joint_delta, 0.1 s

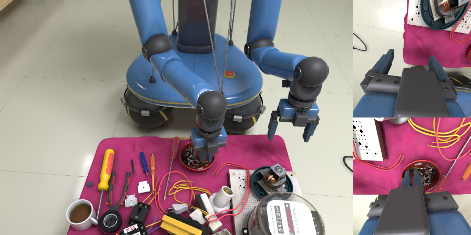R joints -33 23 76 0 -99 16, 492 56 36, 0 0 -100, 30 -96 0, 10. L joints 13 2 116 0 -113 -13, 437 300 100, 9 2 -100, 0 -100 -2, 94. Torso joints 122. Camera 988 13 732, -69 -6 -72, -9 100 0

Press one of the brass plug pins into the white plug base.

R495494505500501508500
